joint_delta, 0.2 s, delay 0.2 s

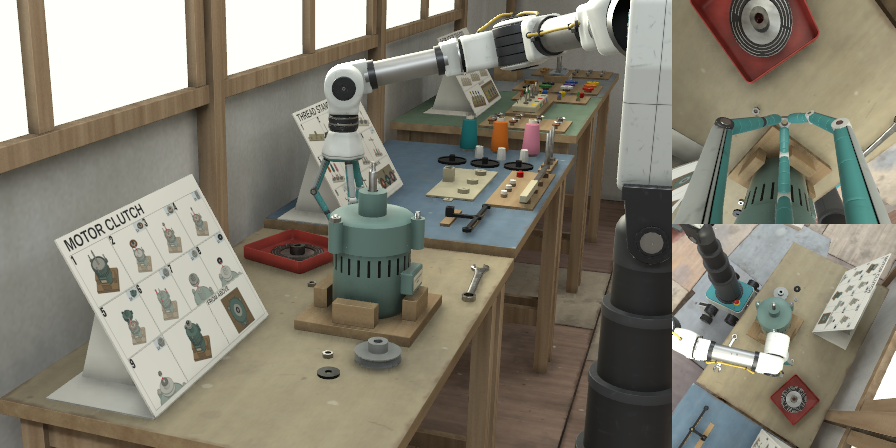R joints 70 54 -82 70 -99 77 10, 588 -370 115, 1 0 -100, -99 -11 -1, 12, tips 0 -12 199, 12 7 199, -11 7 199. Torso joints 407. Base. Camera 59 1417 696, 28 -91 -29, -96 -29 1

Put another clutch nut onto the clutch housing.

R510502499506503514387488t500510496i487493495m513492495 B500500500
